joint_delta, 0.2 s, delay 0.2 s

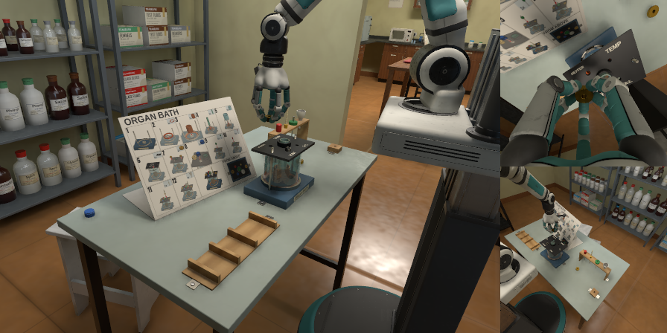R joints -12 13 123 -1 44 -162, 480 88 259, 0 -1 -100, -100 10 0, 24, tips 0 -19 147, 18 -6 146, 13 17 147, -12 16 147, -18 -6 146. Torso joints 771. Base. Camera 119 1001 552, 37 -82 -43, -90 -43 5

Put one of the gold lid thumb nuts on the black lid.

R439532554507412439485t500511494i485505492m490486492r510486491l514506492 B500500500
